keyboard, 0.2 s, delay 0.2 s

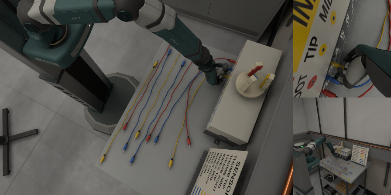R 253 907 393, 78 53 34, -29 78 -55, 1, tips 20 35 107, 18 56 109, 7 46 62. Base. Camera 945, -13 94 31, 99 13 0

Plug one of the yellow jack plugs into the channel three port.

> z10 thumb 0 -6 0 index -1 6 -1 middle 0 0 3
